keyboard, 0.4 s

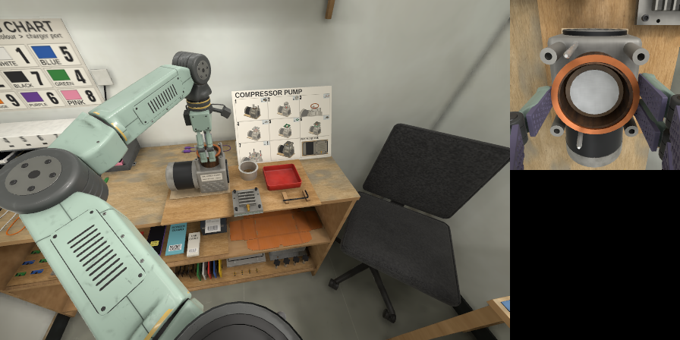R -154 383 520, 0 100 0, 16 0 -99, 78. Base. Head -11 42. Camera 554, 0 67 74, 100 0 0

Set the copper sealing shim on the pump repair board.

> r15 x9
